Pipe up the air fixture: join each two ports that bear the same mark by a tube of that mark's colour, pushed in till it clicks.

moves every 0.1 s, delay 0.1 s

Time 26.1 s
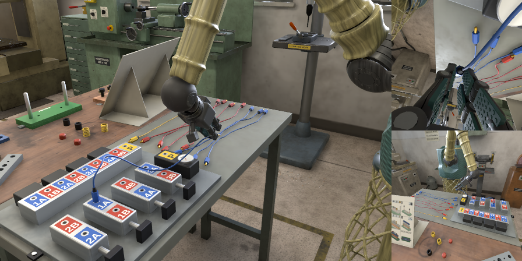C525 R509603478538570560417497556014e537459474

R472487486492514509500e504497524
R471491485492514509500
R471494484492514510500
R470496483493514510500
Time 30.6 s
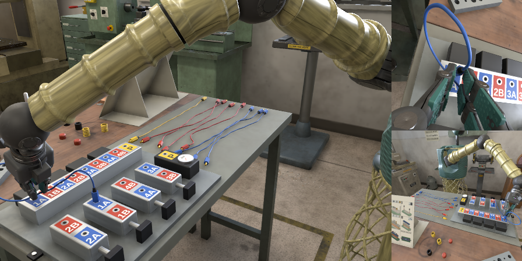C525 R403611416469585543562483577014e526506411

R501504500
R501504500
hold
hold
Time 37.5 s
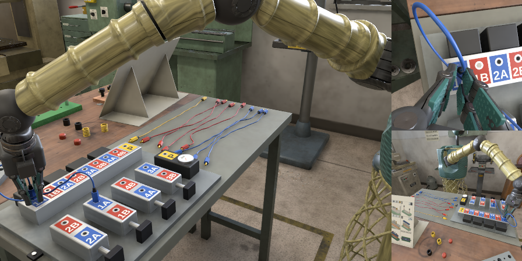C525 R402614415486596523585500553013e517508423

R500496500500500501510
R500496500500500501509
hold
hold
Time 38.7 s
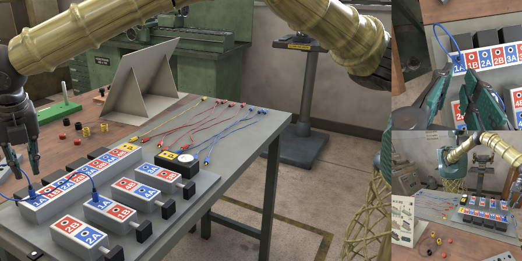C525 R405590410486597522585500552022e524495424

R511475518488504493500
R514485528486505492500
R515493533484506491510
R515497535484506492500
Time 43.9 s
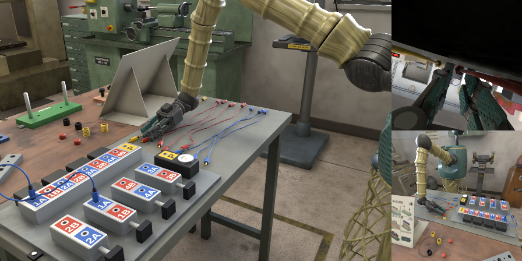C525 R456630527439527425578500437022e522501538

R501501499500500500479
hold
R500501500
hold
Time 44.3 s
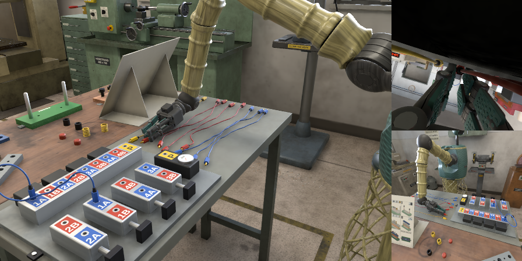C525 R457630527439527425578500437014e522501537

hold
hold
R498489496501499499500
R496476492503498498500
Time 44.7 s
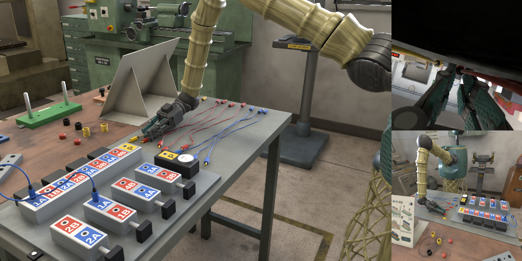C525 R457630527439527425578500437014e521502537

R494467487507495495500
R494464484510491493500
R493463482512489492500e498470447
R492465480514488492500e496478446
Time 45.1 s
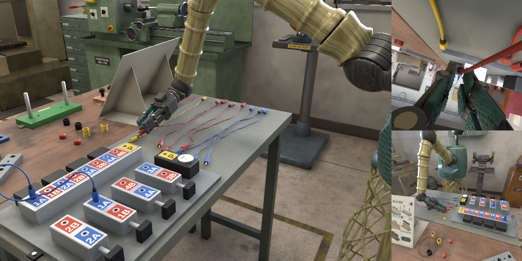C525 R453618523447538424582500443016e523488523

R489469477514488493500e494487449
R486472477514488494500
R483478477514488494500
R479484477514488494500
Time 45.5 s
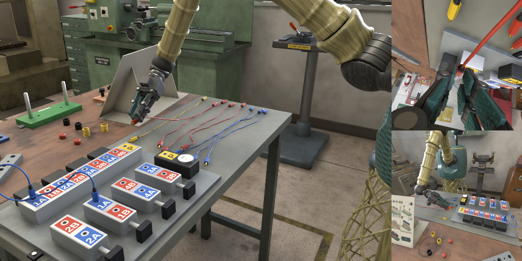C525 R447605515466559426591500459015e523477497

R475491476514488495500e483519462
R472497479514488496500e482523463
R472502480514488497500e483524465
R472506481513488497500e487522465
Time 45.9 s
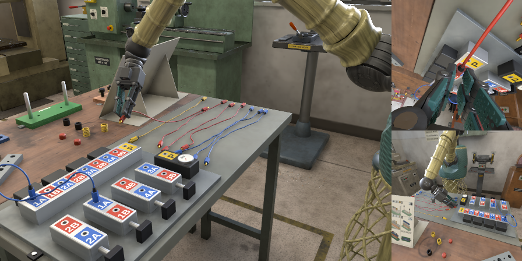C525 R439599505483574435597500474014e518481477

R476507477513487498500e491520462
R482503470513487500500e496516459
R489500465514487501500
R495499463514486501500
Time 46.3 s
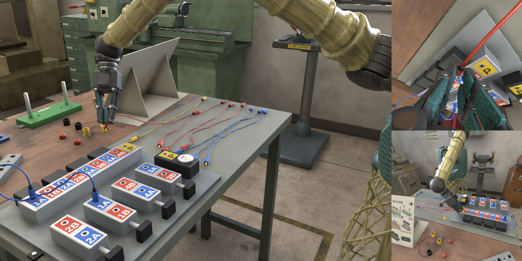C525 R427601494499587452600499496014e514489461

R499500462514486501500
R501503463513486502500
R502506465512486502500e506515460
R501508468511485503500e508515460
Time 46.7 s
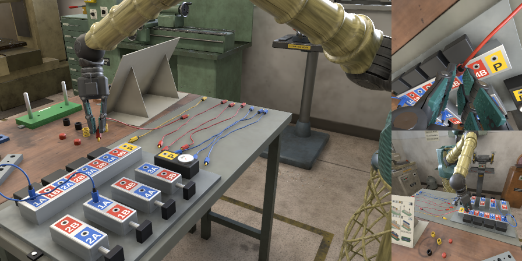C525 R425602478505596471599500517014e517493441

R497510470511485503500
R497508470511485503500
R498503467510485505500
R498502467510484506500
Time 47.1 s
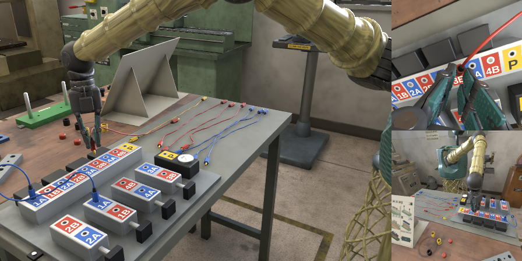C525 R424606464506599489592499539014e522499424

R495503469510484506500
R492504470509484506500
R490504472508484506500e514511472
R490503474508484507500
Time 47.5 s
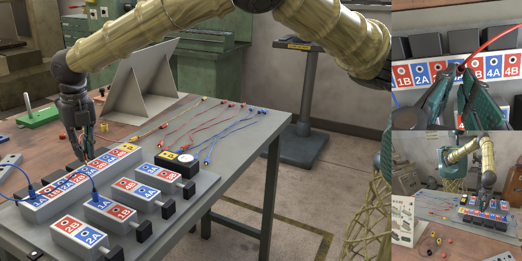C525 R422607450498600504580499560014e528502410

R490502474508484508500
R488502474507485508500
R484502472505486507500
R481502469504488506500
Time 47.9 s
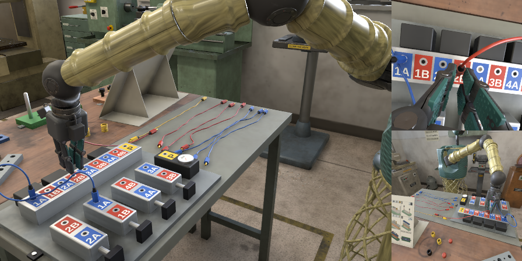C525 R417608438485598514563499577014e533506401

R483501471502493504500e501515490
R486500476e499515493
R492500486500500501500e498508498
hold
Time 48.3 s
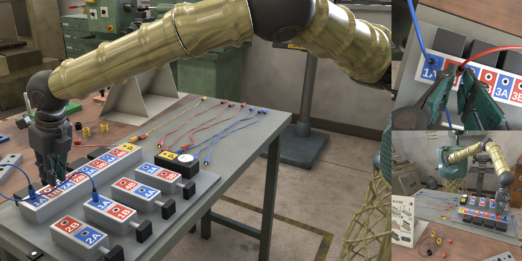C525 R410609427478596516554499584014e534512397

hold
hold
hold
hold
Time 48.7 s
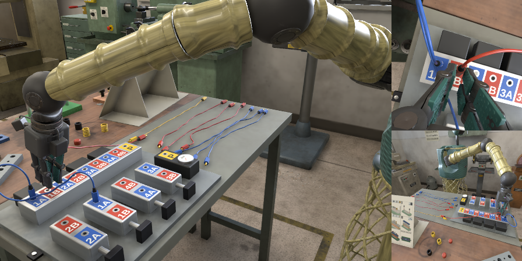C525 R409609425477596515554499584014e533513397

R500500501
hold
hold
hold
R501501500502500503500
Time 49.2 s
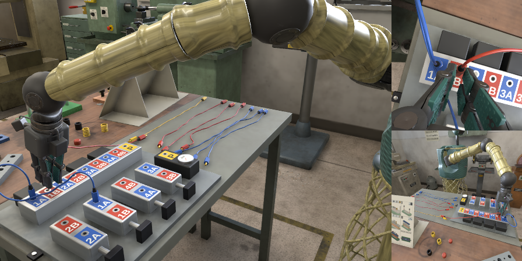C525 R408609425477596516554499584014e533513397

R501501500504500506500
R502501499505500507500
R502501499505500507500
R501501500505500508500
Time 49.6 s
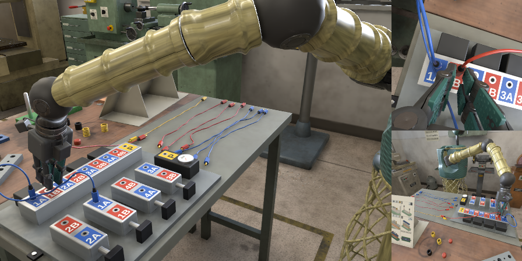C525 R409610425470593521554499584014e537514393

R501501500505500508500
R501501499505500507500
R501501499505500507500
R501501500505500507500
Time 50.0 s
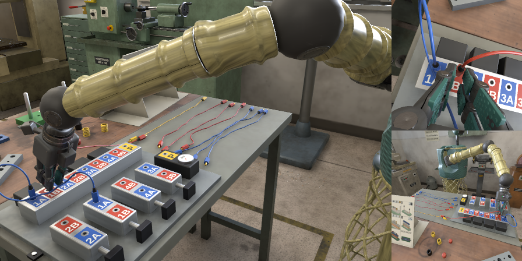C525 R409611425460587527554499584014e542517387

R501501500505500507500
R501502499
R501504499
R500506500
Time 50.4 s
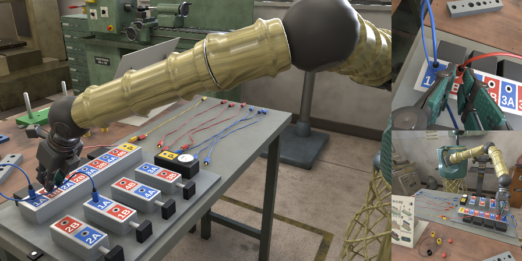C525 R409611424453582531554499584014e546521382

R500506501
R501505500
R501505500
hold
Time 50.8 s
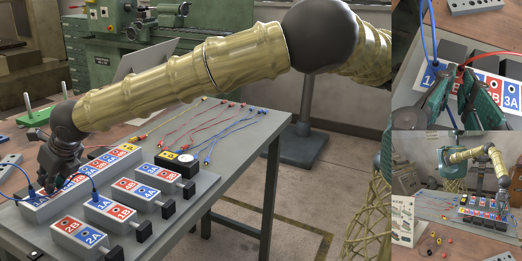C525 R409613424452582531554499584014e546521381

hold
hold
R501507500
R501510501e499508498
R501510501e498508499
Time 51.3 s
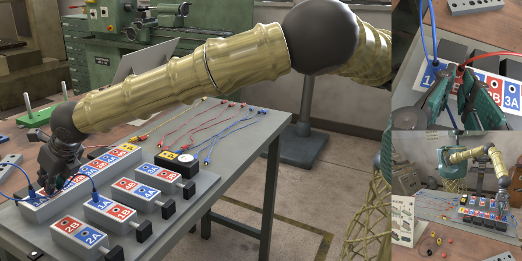C525 R409614424452582532554499584014e546522381

Re498503501
hold
R500507501
hold
R500504501
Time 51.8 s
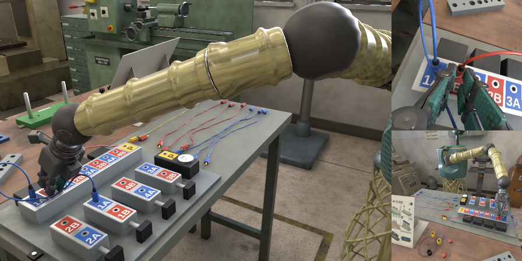C525 R409614424451581532554500584014e546524380

R500501501500500498510
R501500501500500499506
hold
hold
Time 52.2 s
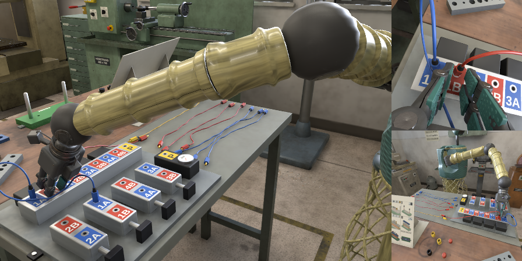C525 R409615425452582532554499584020e546524380

R499499500499500498500
R499498500495500493500
R499496501491500488500
R499494501490500485500
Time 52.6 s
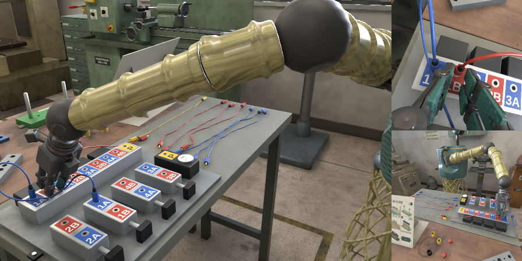C525 R409614425458586528554499584021e544521383

R500495501490500484500
R500495499489500484500
R499495500490500485500
R499496501493500491500
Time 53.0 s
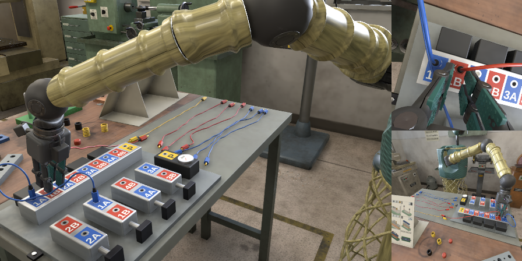C525 R409612425480597514554499584021e533514397

R500499500497500497500
hold
hold
R501499500500500500479
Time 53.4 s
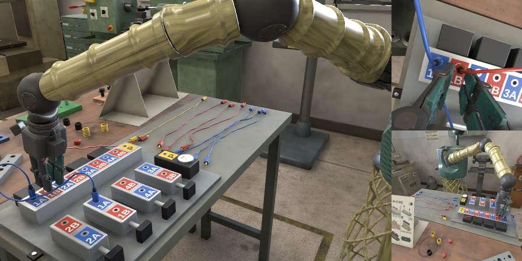C525 R409612425485598510554499584021e529512402

R500500501
hold
hold
R500502500
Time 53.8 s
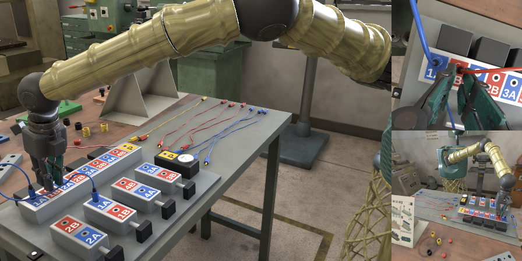C525 R409612425485598510554499584014e529512402

R500505500
R500509500e500507497
R500513500
R500517500
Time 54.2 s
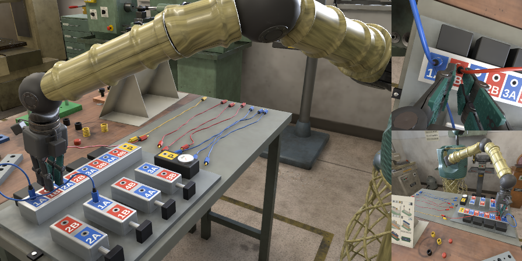C525 R409612425484598511554500584014e529513402

R500520500
R500521500
hold
hold
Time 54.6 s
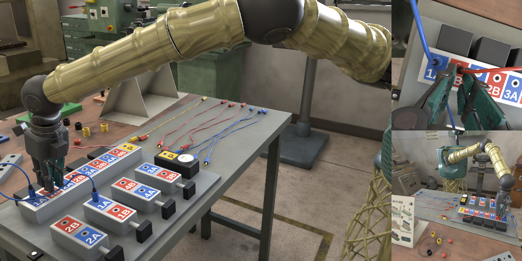C525 R409613425482598512554500584014e529514401

hold
hold
R499521501
R499523501
